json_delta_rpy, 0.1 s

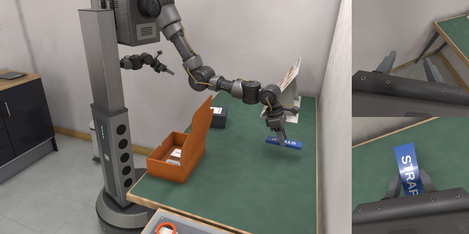R 219 -843 891, 12 -36 -93, -95 -32 0, 43. L 454 126 950, 79 -21 -57, -26 -97 0, 67. Base. Camera -760 -1249 1476, 61 67 -43, 73 -68 -3

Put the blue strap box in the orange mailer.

{"right": {"position": {"x": 4.7, "y": 8.6, "z": 7.7}, "rotation": {"roll": -0.2, "pitch": -0.2, "yaw": 0.7}, "grip": 0.37}}
